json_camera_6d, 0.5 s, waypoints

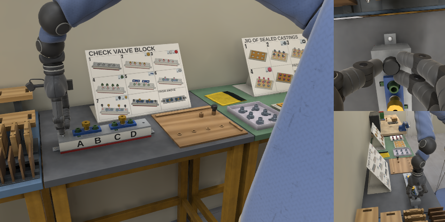R -345 48 983, -1 92 38, -25 -37 89, 16, tips 0 -20 176, 15 19 178, -15 17 178. Camera 520, 0 -92 -39
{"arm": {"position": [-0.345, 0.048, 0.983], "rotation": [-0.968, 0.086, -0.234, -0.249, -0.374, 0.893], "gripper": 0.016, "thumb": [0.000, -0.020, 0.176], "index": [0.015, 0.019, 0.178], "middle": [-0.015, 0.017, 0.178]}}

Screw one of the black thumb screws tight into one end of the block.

{"arm": {"position": [-0.345, 0.054, 0.986], "rotation": [-0.968, 0.086, -0.234, -0.249, -0.374, 0.893], "gripper": 0.001, "thumb": [0.000, -0.015, 0.174], "index": [0.015, 0.016, 0.177], "middle": [-0.015, 0.014, 0.177]}}
